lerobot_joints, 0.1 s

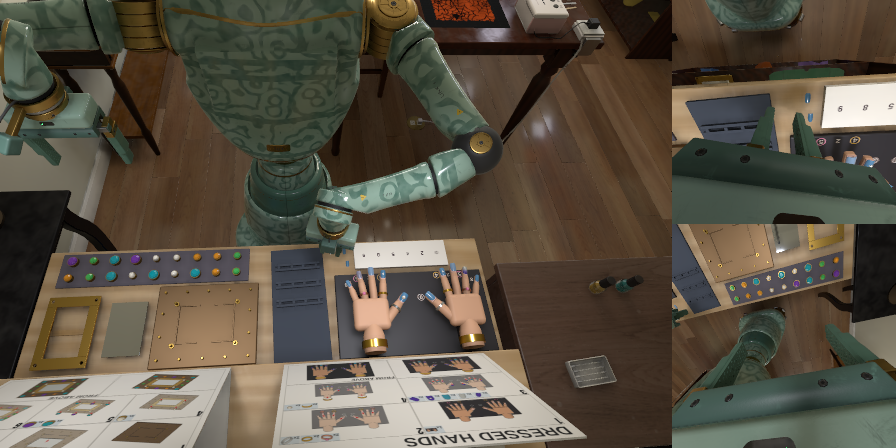R joints 123 68 -86 124 -116 136 -171, 357 -295 1142, -1 1 -100, 1 -100 -1, 110. L joints 86 34 -107 112 96 -86 92, 399 125 823, 0 0 -100, 27 96 0, 27. Torso joints 315. Base. Camera 784 75 1682, -47 7 -88, 5 100 5
{"right_j1.pos": 122.9, "right_j2.pos": 67.8, "right_j3.pos": -86.0, "right_j4.pos": 124.0, "right_j5.pos": -116.1, "right_j6.pos": 135.5, "right_j7.pos": -171.2, "right_grip.pos": 100, "left_j1.pos": 85.9, "left_j2.pos": 33.6, "left_j3.pos": -107.0, "left_j4.pos": 111.8, "left_j5.pos": 96.2, "left_j6.pos": -86.0, "left_j7.pos": 92.2, "left_grip.pos": 24, "t1.pos": 314.8, "forward.pos": 0.0, "left.pos": 0.0, "turn_left.pos": 0.0}

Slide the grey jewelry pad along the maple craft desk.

{"right_j1.pos": 122.9, "right_j2.pos": 67.8, "right_j3.pos": -86.0, "right_j4.pos": 124.0, "right_j5.pos": -116.1, "right_j6.pos": 135.5, "right_j7.pos": -171.2, "right_grip.pos": 100, "left_j1.pos": 85.2, "left_j2.pos": 29.0, "left_j3.pos": -105.5, "left_j4.pos": 107.8, "left_j5.pos": 97.5, "left_j6.pos": -87.2, "left_j7.pos": 71.8, "left_grip.pos": 24, "t1.pos": 314.7, "forward.pos": 0.1, "left.pos": 0.1, "turn_left.pos": 0.0}
